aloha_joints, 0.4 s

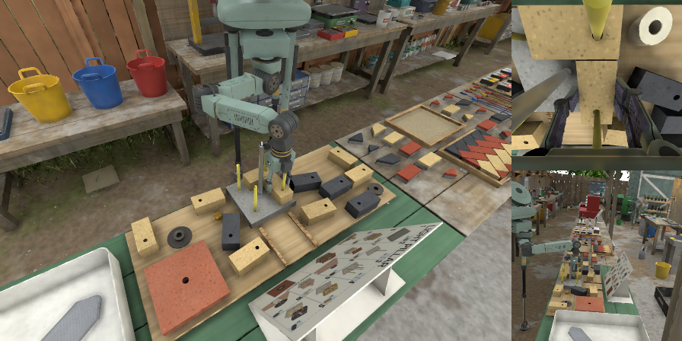R joints 52 96 -82 97 -83 97 -159, 749 -30 86, 1 0 -100, -42 91 0, 54. Torso joints 617. Base. Camera 1303 -182 715, -70 9 -70, 12 99 1
[0.909, 1.682, -1.426, 1.689, -1.449, 1.696, -2.774, 0.45, 0.617, 0.000, 0.000, 0.000]

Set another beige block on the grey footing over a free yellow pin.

[0.907, 1.683, -1.428, 1.689, -1.451, 1.696, -2.774, 0.58, 0.617, 0.000, 0.000, 0.000]
